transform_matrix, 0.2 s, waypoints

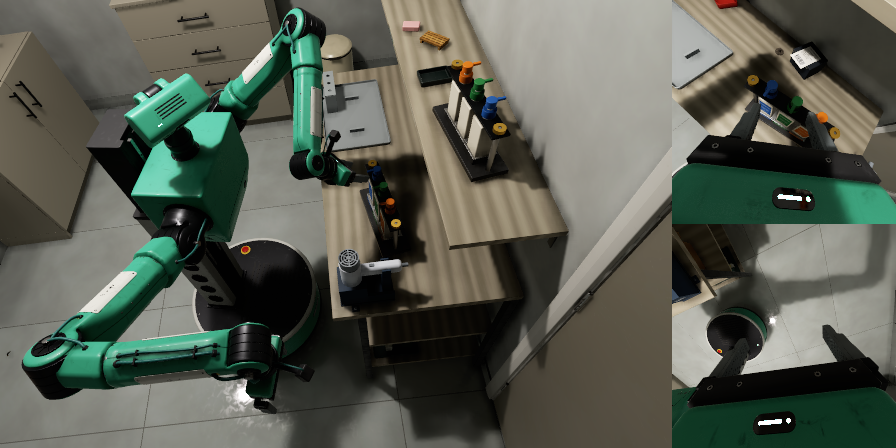R 403 -565 330, 0 0 -100, 0 -100 0, 110. L 518 59 283, 55 49 -68, 70 -71 5, 67. Base. Camera 650 -773 1250, -15 55 -82, 99 11 -10
right matrix: 1.000 0.000 -0.002 0.403 0.000 -1.000 0.002 -0.565 -0.002 -0.002 -1.000 0.330; gripper: 0.110
left matrix: 0.461 0.700 0.545 0.518 0.500 -0.712 0.492 0.059 0.733 0.046 -0.678 0.283; gripper: 0.067
base: 0.000 0.000 0.000

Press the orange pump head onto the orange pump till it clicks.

right matrix: 1.000 0.000 -0.001 0.403 0.000 -1.000 0.001 -0.565 -0.001 -0.001 -1.000 0.330
left matrix: 0.461 0.700 0.545 0.517 0.500 -0.713 0.492 0.058 0.733 0.046 -0.679 0.284; gripper: 0.070
